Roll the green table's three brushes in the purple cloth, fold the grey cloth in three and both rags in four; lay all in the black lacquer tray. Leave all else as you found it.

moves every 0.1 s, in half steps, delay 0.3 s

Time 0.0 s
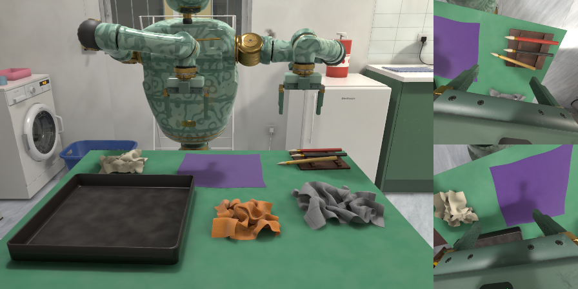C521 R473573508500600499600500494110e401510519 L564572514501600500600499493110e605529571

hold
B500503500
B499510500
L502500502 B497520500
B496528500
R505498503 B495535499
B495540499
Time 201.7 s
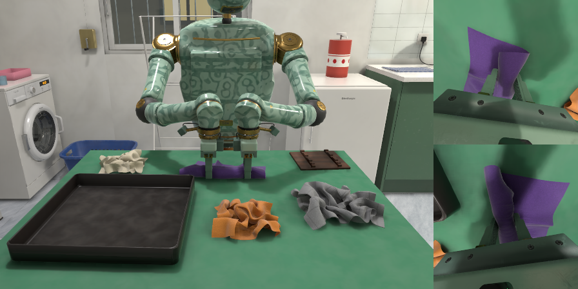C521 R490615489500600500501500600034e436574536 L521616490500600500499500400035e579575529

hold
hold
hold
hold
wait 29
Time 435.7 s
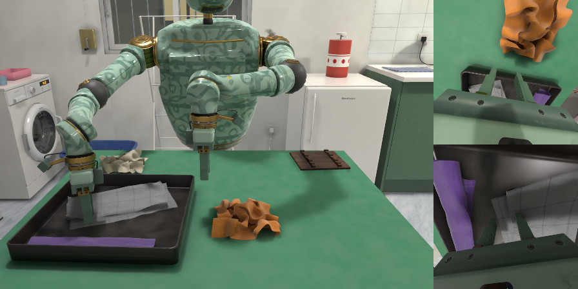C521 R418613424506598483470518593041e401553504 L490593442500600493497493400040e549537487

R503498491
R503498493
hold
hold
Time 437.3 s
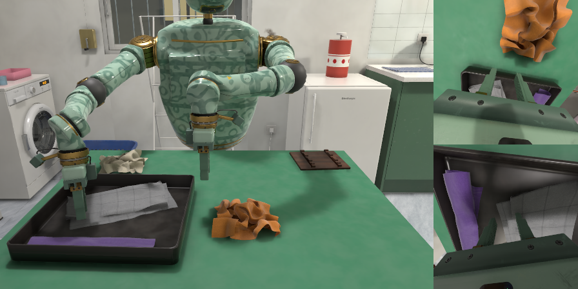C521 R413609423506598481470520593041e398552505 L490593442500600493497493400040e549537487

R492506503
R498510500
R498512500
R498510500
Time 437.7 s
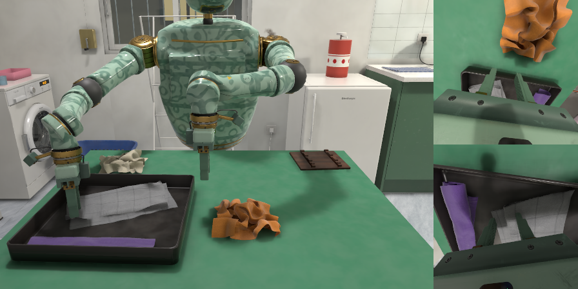C521 R409610425505598483470518594042e395552506 L489593442500600493497493400040e549537487

R498506500
R500504500
R502500498498500500497
R503498493
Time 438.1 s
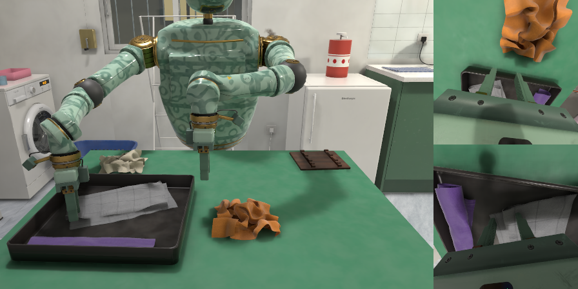C521 R408612425506598484470517594042e396553506 L490593442500600493497493400040e549537487

R505500491
R506498489498500498500
R504498487496502499500
R506500487496500499500
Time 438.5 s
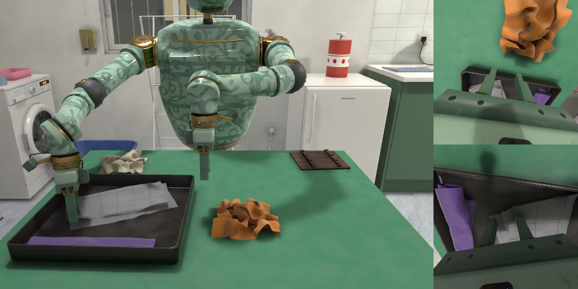C521 R408613425505598483470518594039e397553506 L489593442500600493497493400040e549537487

R506500487496500499497
R504500487
R504500487
R504498489498500500500
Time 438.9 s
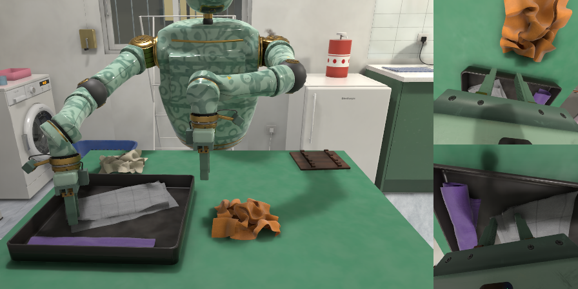C521 R409613422506598481470520593039e400552504 L489593442500600493497493400040e549537487

R503498493496500501500
R501500496
R500500500
hold
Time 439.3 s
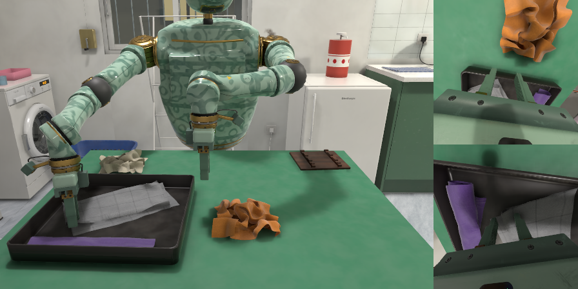C521 R410613419507598480470521593036e404551502 L490593442500600493497493400040e549537487

hold
hold
hold
R500502500
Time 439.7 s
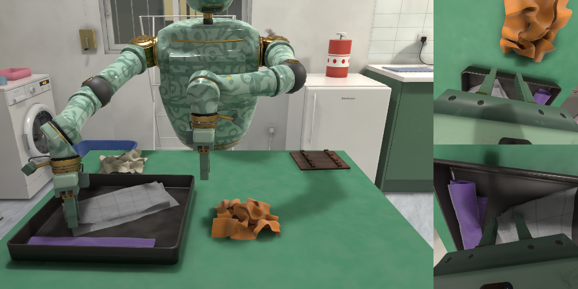C521 R411613418506597479470522593036e404551502 L490593442500600493497493400040e549537487

hold
R499502504500502498500
R496504511500506498500
R493502517500508500500e466506514
R490504522500512500500
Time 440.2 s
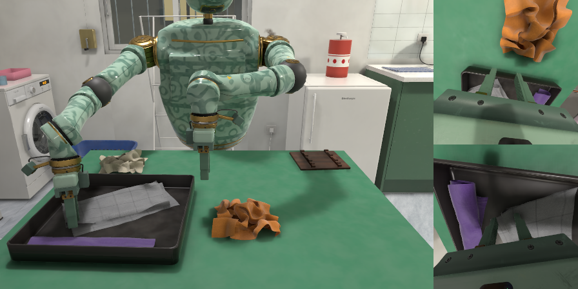C521 R411613418506597479470522593036e404551502 L490593442500600493497493400040e549537487

R488504524500514500500
R488504526500512500500
R492504524502512500500
R492504524502512500500
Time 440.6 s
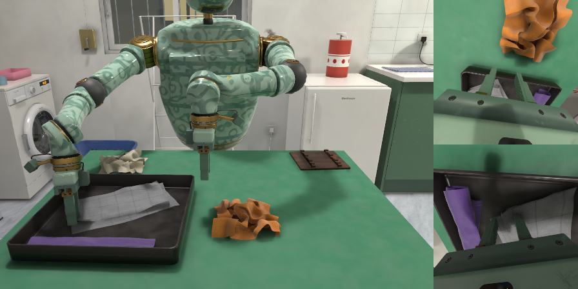C521 R409613422505597478478523595035e398552505 L490593442500600493497493400040e549537487

R492504524500512500500
R492504524500512500500
R494504523502512500500
R494504523502510500500
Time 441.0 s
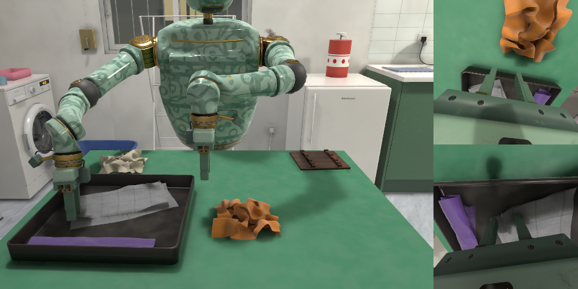C521 R407613427503597477486523596035e391554509 L490593442500600493497493400040e549537487

R494504523500510498500
R494504525500512498500
R494504525500512500500
R496504523500512500500
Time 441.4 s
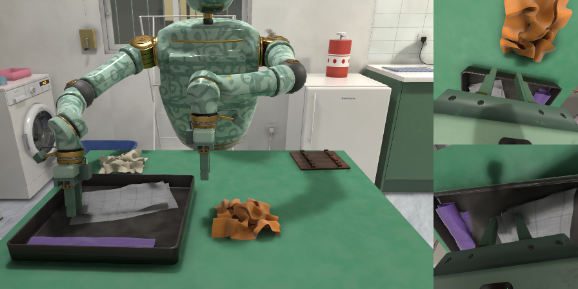C521 R406613431501597477494523597035e386554513 L490593442500600493497493400040e549537487

R496504523502512500500
R498504525502512500500
R499504527500512500500
R499504527500512500500
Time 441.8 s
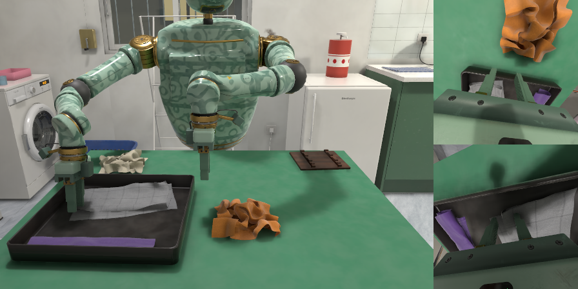C521 R405612436499597477503523597035e381555517 L490593442500600493497493400040e549537487

R497504527502512500500
R498504525502512500500
R498504521500510500500
R499504516500508500500
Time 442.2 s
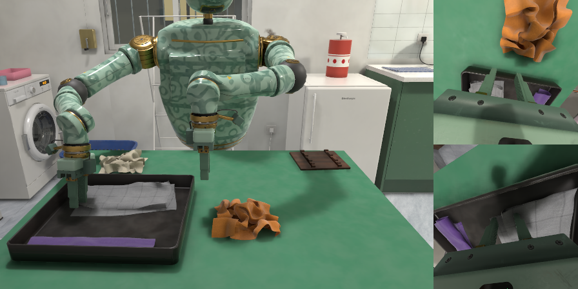C521 R404613441497597477512523597035e378555520 L490593442500600493497493400040e549537487

R500504510
hold
hold
R501492504 L503498504
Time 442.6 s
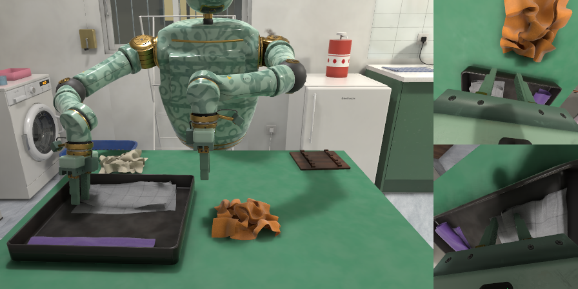C521 R404613445496597478518523596035e375555522 L490593442500600493497493400040e549537487

R500478502 L505498505
R502466500498500500500 L507498507498502500500
R502460500498498500500 L507498507
R502458500498498500500 L510498508498500500500
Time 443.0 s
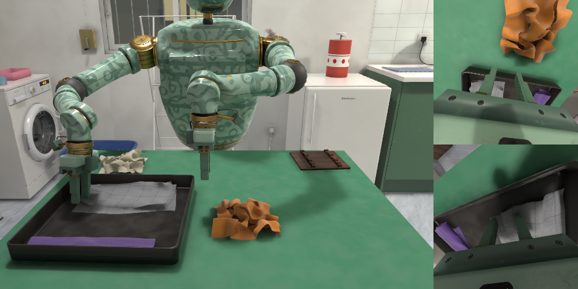C521 R404611445496597478519522596036e375554522 L490593442500600493497493400040e549537487

R504458501498498500500 L512496510498500500500
R515460503496496501500 L519494513496502501500
R528462507496496501500 L529494515494502501500
R549462514496496501500 L540492517490502500500
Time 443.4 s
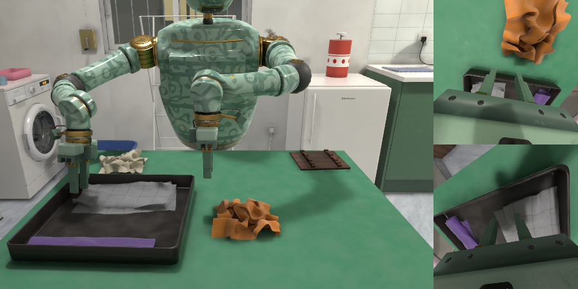C521 R405603445496597476517524596036e374551522 L492592444500600492496492400040e552537487

R568462517494494501503 L548488520488502500500
R585462520494492501500 L555486523486502500500
R596462524492492501500 L557488525484502501500
R600468525492492501500 L557488525484502501500
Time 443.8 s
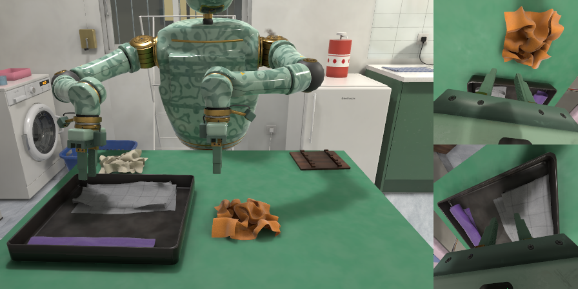C521 R413595447496596473514527595038e373548521 L499591447499599485495485401040e561536488

R598474523492494499500 L555490523486502500500
R595480522492496499500 L550492520486502500500
R591488519492496501500 L542494517488500500500
R584496516492498501500 L535498514488500500500
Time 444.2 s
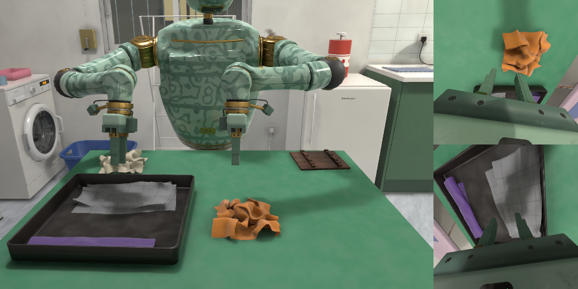C521 R434587452497594467508533594039e378546516 L511588452498596473494473404040e577536492

R580502514492500499500 L528504511490500500500
R580506514492500499500 L526506512490500500500
R582508514492500499500 L526506512490500500500
R584512514490500500500 L524508510490500502500
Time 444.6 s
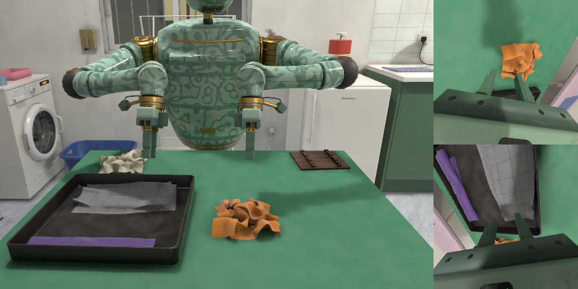C521 R453585456497592461507539592039e388545508 L520588455497593463493463407040e589536498

R582514514490498502500 L522508508488500502500
R577514513490498502500 L520510509490500500500
R573514512492500499500 L518510511492500499500
R565514511492500499500 L516508509492500499500
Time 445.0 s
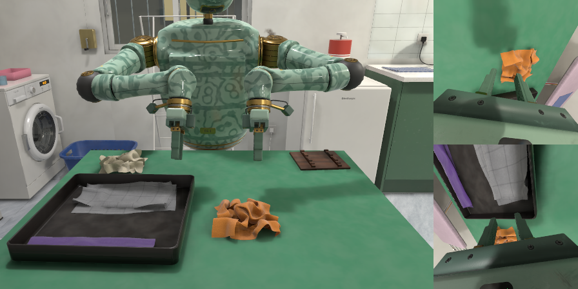C521 R472588459497589455507545589039e402546502 L525589457496590456494456411040e595538502

R559512510492500499500 L516508507492500501500
R548508508 L513506506494500501500
R536506506496498501500 L509504505496500501500
R519504503
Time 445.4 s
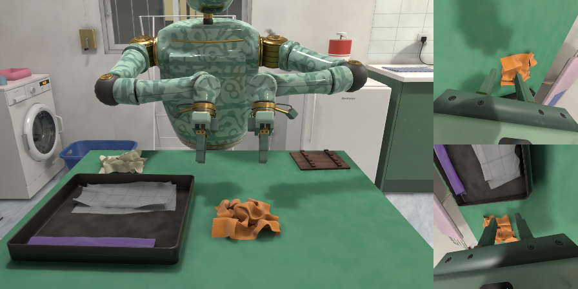C521 R487591461496586449506551586039e416548498 L529591459496586450493450414040e600540506

hold
R500498502500500498500
hold
R500500500 L502500500
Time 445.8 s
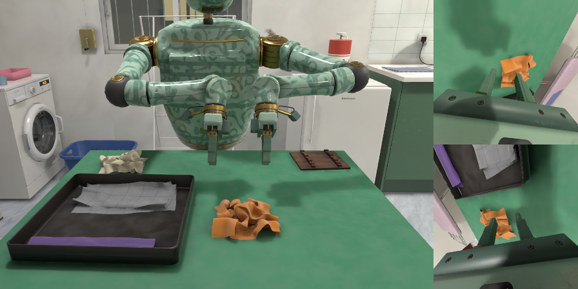C521 R494593461496585447506553585039e424549498 L531592460496585448494447415040e602541509

R503506495496500501500 L505500495504494499500
R508512490490498502500 L511500492508490501500
R514518487486498500500 L514500489512486500500
R516522485484498501497 L518502487516484501500
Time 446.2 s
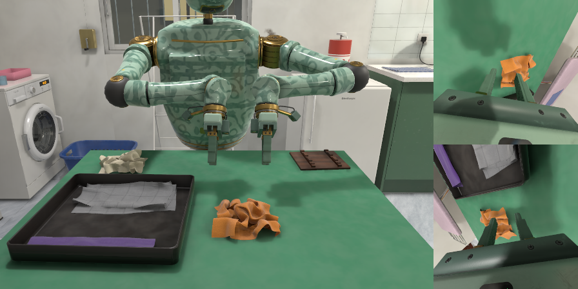C521 R494593461496585447506553584039e424549498 L531593460496585448494448415040e602541509

R515522483484496501500 L518502485518482501500
R515524483484496501500 L517502483518482501503
R511522484486498500500 L515502483516484501500
R512522486488498500500 L516502485516484501500
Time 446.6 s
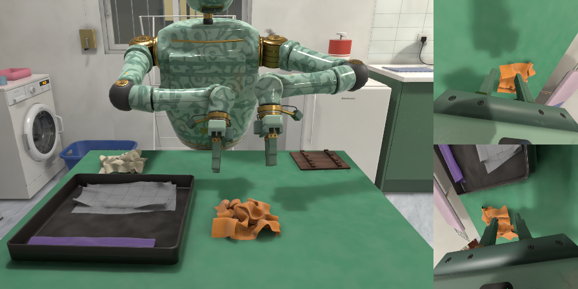C521 R497597458496579438504562578036e426553499 L535593457501590457504457410040e601540507

R510520486490498500500 L512504486516484501500
R508518486492498499497 L508506488517486503500
R506518487492498499500 L508508486519486505500
R506520489492498499500 L508510486519486505500
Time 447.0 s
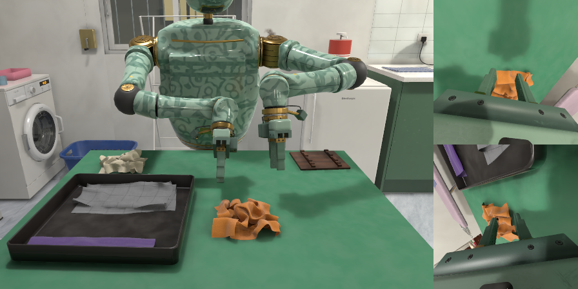C521 R500602454497572431503569572036e429556500 L538594453505595470516469406043e599538505

R506520489494498499500 L508512486517486505500
R506518489494498499500 L506514487517486505500
R504516489494498499500 L504514489517488505500
R504514489 L505512491515490505500
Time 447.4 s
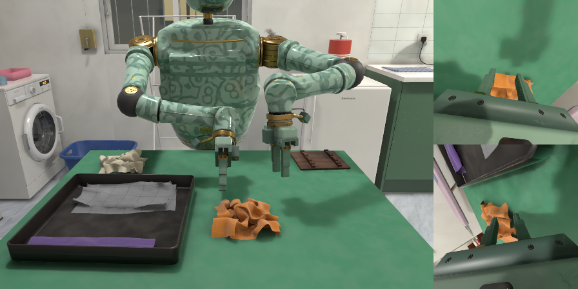C521 R501607451498568427502573568033e431558501 L540596450504599485528484405043e595537502

R503512493496500501500 L505508493511490504500
R503508495 L503506495509492503500
R502504498 L502504498
hold
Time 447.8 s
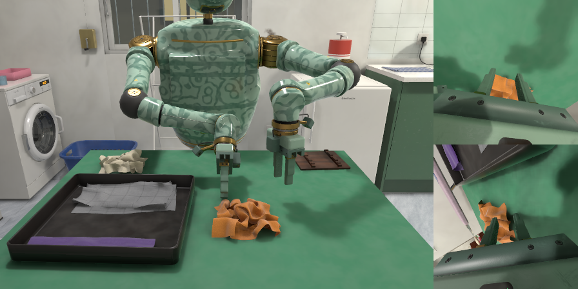C521 R502611448498565424502576565033e433559501 L541599447501600497537497407043e592538500

hold
hold
hold
hold
hold
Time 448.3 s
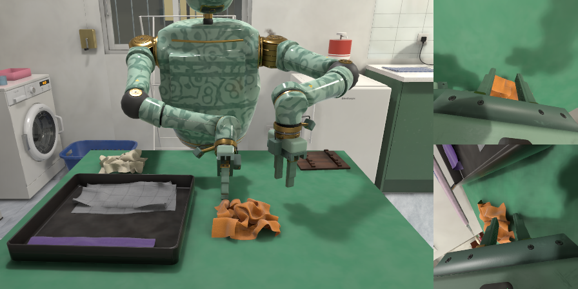C521 R502611448498564424501576564032e434560502 L541600447500600500539500408043e590539499

hold
R501502496 L500500498
R502502489
R503502485 L500500500
R503502483
R501502484
R502502486
R499502484
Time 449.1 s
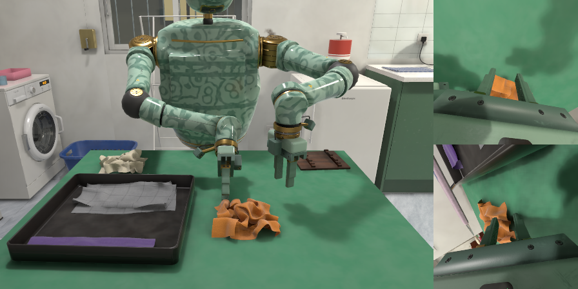C521 R503611447498565424501576565033e435560502 L541600447500600500539500408043e590539499

R499502484
R499502484
R499502484
R499502484
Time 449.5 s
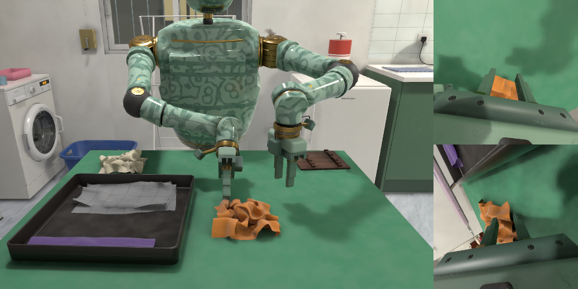C521 R503611444498565424501576565033e436559501 L541600447500600500539500408043e590539499

R498502486
R498502488
R498502490
hold
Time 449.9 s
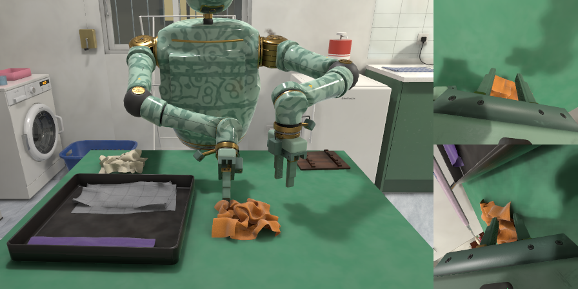C521 R503611441498565424501576565033e436558501 L541600447500600500539500408043e590539499

hold
hold
R498502500
R497500505
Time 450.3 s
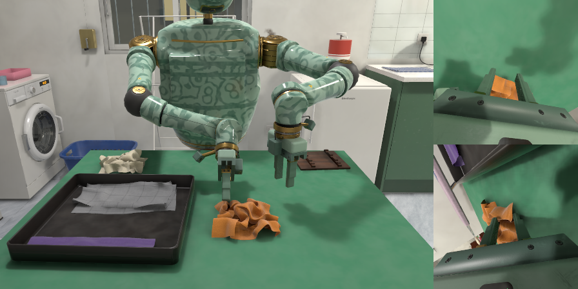C521 R503611440498565424501576565033e436558501 L541600447500600500539500408043e590539499

R495500507
R495500509
R493500507
R490500504
R490502500
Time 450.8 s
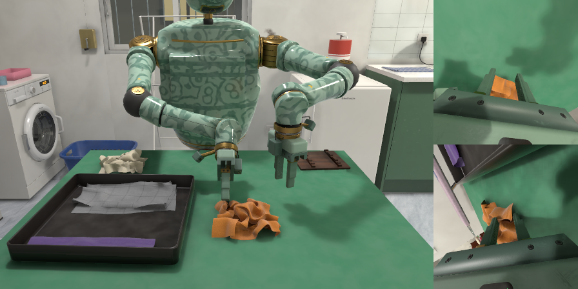C521 R503611440498564424502576564032e436558501 L542600446500600500539500408043e590539499

R490502500
R491502497
R495502495
R494502491
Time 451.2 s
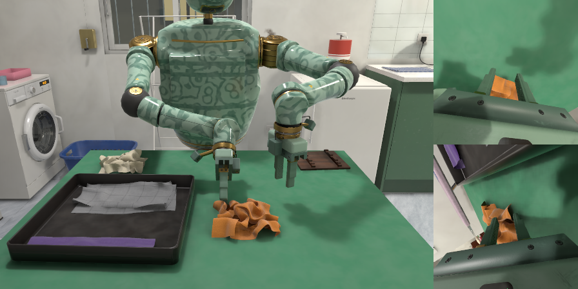C521 R501611441499564423502577564032e434559501 L542600447500600500539500408043e590539499

R494502487
R495502483
R497502484
R499502484
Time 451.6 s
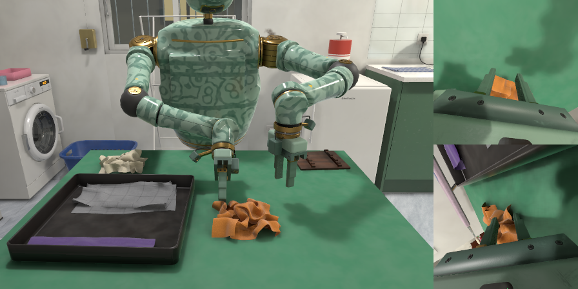C521 R500611440499565424502576565033e433559501 L541600447500600500539500408043e590539499

R500502486
R500502488
R499502492
R499502494
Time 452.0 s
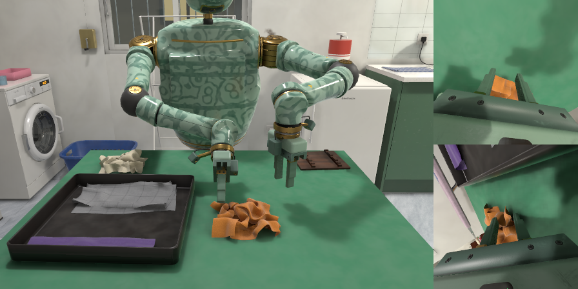C521 R500611437498565424501576565033e434558501 L541600447500600500539500408043e590539499

hold
hold
hold
R500502498498500500494
R499504496498500500490
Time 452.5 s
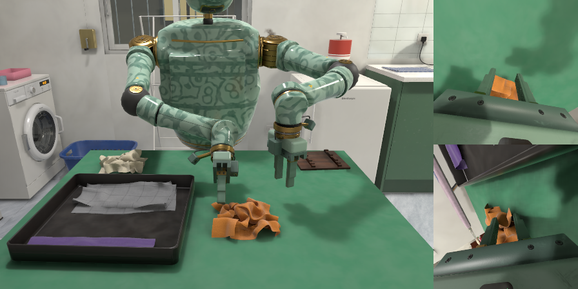C521 R500611436498565424501576565033e434558501 L541600447500600500539500408043e590539499

R499506496
R502502502500500500493
R500502502
R500502500500500500495e502494498
R500502500
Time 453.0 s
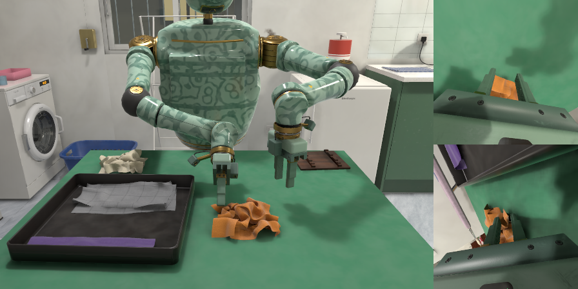C521 R500612436498564423501577564015e435558501 L541600446500600500539500408043e590539499

R500502500500500500497
hold
R500502500
R500502500500500498495
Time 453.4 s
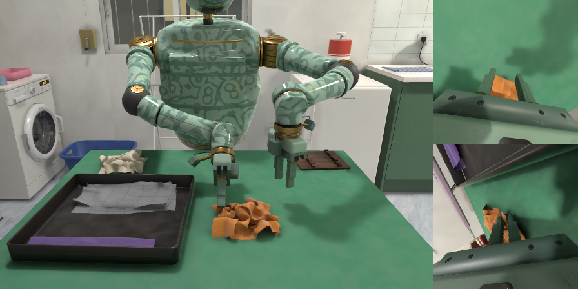C521 R500613436498564424501576564005e435557501 L541600446500600500539500408043e590539499

hold
hold
hold
hold
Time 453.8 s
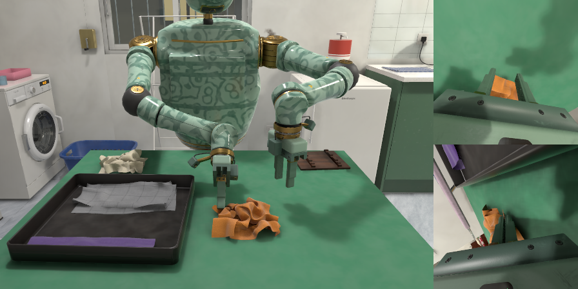C521 R500613435498564424502576564002e435558501 L541600446500600500539500408043e590539499

R500500500
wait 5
R502500500
hold
hold
hold
R497494505502500502500
R493488507506500501500 L498500500
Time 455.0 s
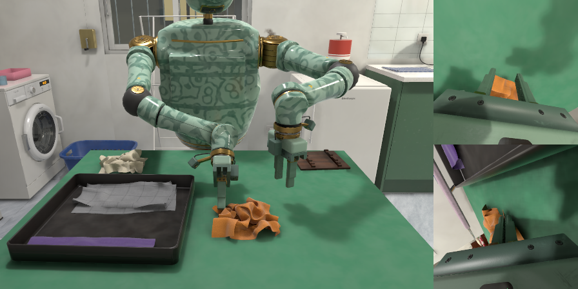C521 R500614435499564424502576564002e435558501 L541600446500600500539500408043e590539499

R491484508508500501500 L496500501
R489482508508500501500 L496500501
R492482510510500500500 L496500503
R489486508512500498500 L494502503
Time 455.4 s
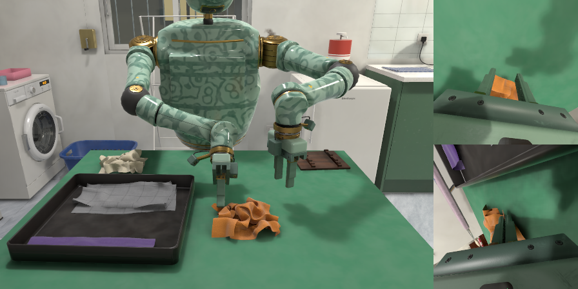C521 R499612436498567426501574567002e434557500 L541600446500600500539500408043e590539499

R487490508512500498500 L490502502
R485492509510500498500 L486504500
R483492509511500496500 L482504501
R483494509513500494500 L478506502
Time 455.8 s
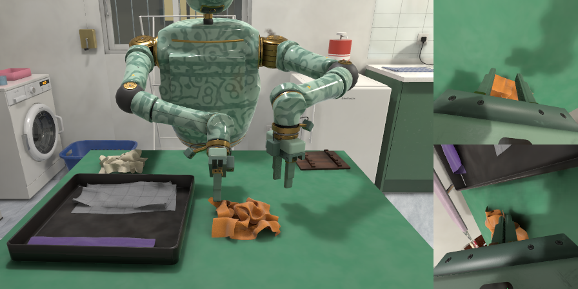C521 R497609438499572431502569572002e431555499 L540601447500600500539500408043e590539499

R481494509513500494500 L474506503
R481494509513500492500 L474506501
R483496507513500492500 L474506501
R485496507511500494500 L476506502
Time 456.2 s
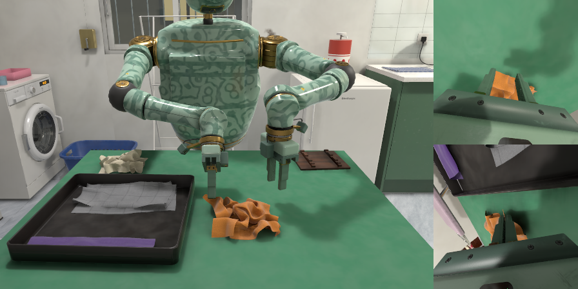C521 R493607440502578438504562578002e426553499 L536602447501600500539500408043e587540497

R487496506507500495500 L480504501
R491498506505500495500 L486502500
R494498503504500497500
L498498500
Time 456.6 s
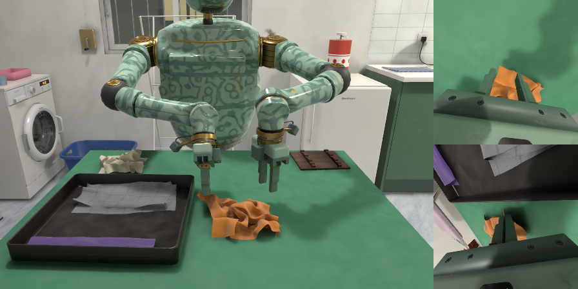C521 R490606441506583444507555583002e420552499 L530604447501600500539500408043e583541495

hold
hold
hold
hold
hold
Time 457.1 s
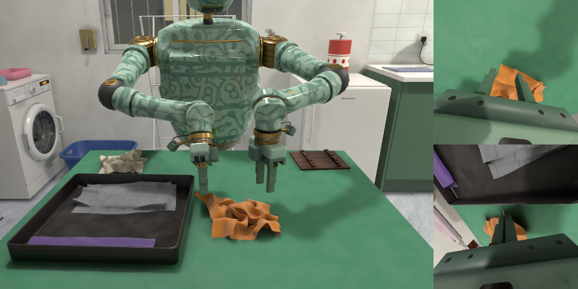C521 R489606442508584446508553584002e418552499 L529604447500600500539500408043e582541495

L496508501500502502497
L489516498500506502495
L487520496500508500500
L487522496500508498500
L487522498500506500500
L492522499500504500500
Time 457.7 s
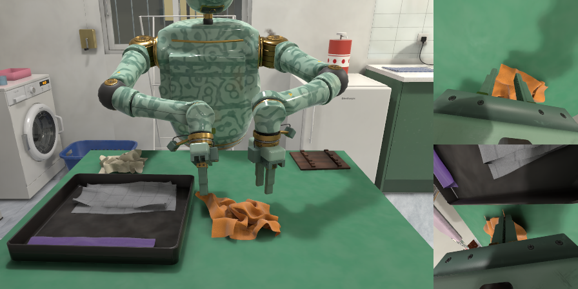C521 R489606442508584446508553584002e418552499 L528606446500600500537500407038e581542495

L496520501
L500518502498500500497
L500516500498500500497
L500516500
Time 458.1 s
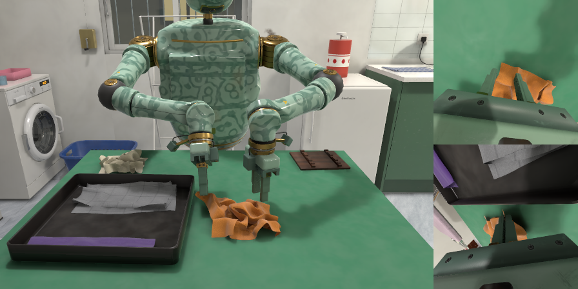C521 R489606442508584446508553584002e418552499 L526611445500600501532500405038e578545494

L500516502
L500512502
L500510500
L500508500
